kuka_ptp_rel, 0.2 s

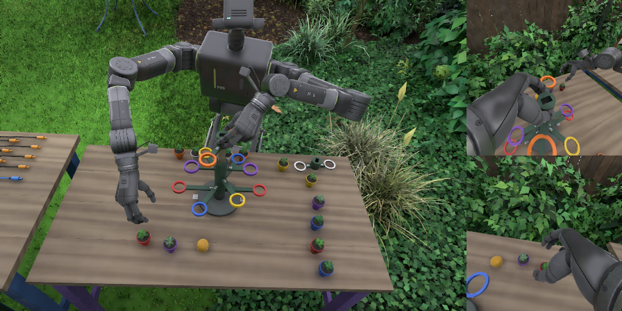R joints 114 24 -111 58 -72 40 -141, 735 -102 194, -1 42 -91, 100 1 0, 58, tips 15 10 124, 24 83 125, 6 84 125, -10 40 66, -21 39 59. L joints 118 50 -79 117 79 -64 93, 507 74 347, 9 -61 -78, -99 -10 -3, 37, tips 17 -20 124, 23 -72 125, 6 -73 125, -10 -43 56, -22 -42 51. Torso joints 176. Base. Camera 1155 214 998, -66 -11 -74, -24 97 7

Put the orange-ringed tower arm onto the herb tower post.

R: GRIP(58.3)
L: PTP_REL {A1 -0.96, A2 0.31, A3 -0.31, A4 0.77, A5 -1.22, A6 0.58, A7 0.55}
L: GRIP(22.3)
L: SET_thumb({thumb_x -1.0, thumb_y 0.9, thumb_z -0.1})
L: SET_index({index_x 0.4, index_y -1.0, index_z 0.0})
